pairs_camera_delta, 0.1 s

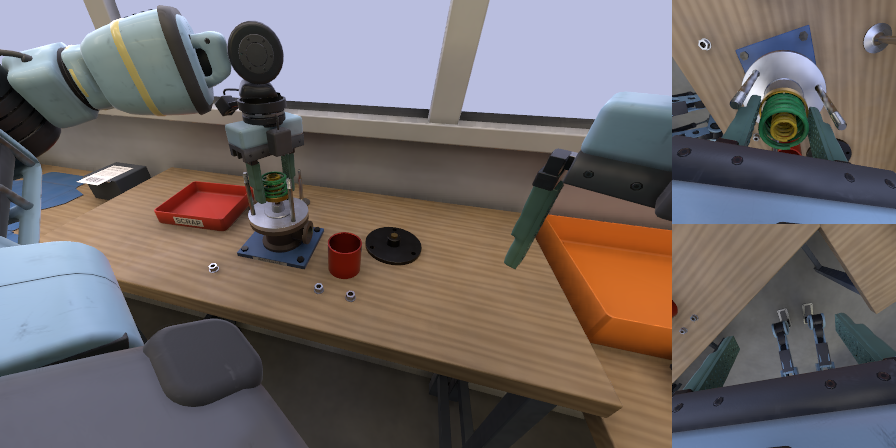R 196 48 192, 0 81 58, 70 42 -58, 110. L -109 -62 485, 0 81 58, 71 -41 57, 52. Camera 357, 0 -81 -58

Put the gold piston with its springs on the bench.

R: position x=+0 y=+0 z=+0 | L: position x=+1 y=-28 z=-21 rotation rx=+0.1 ry=+0.1 rz=-0.1 grip=-10
